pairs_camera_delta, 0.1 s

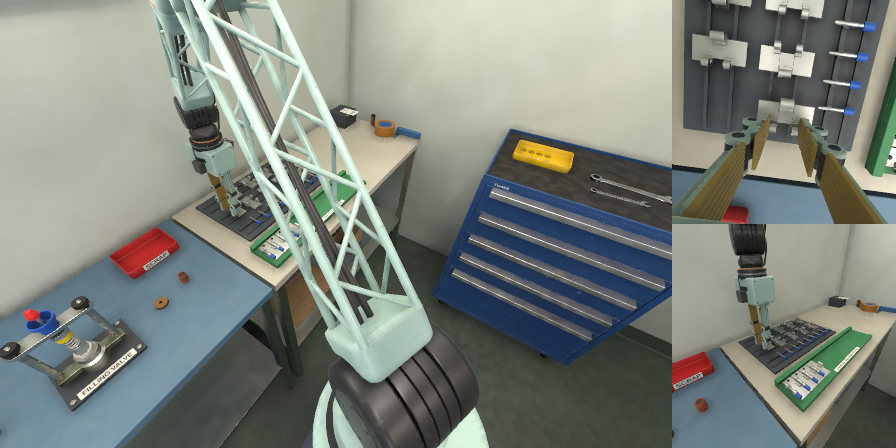R -372 -64 1003, 0 71 70, 82 40 -40, 41. Camera 726, 0 -72 -70

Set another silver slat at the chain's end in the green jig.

position x=+49 y=+0 z=-8 rotation rx=-0.3 ry=+0.0 rz=+0.0 grip=-10
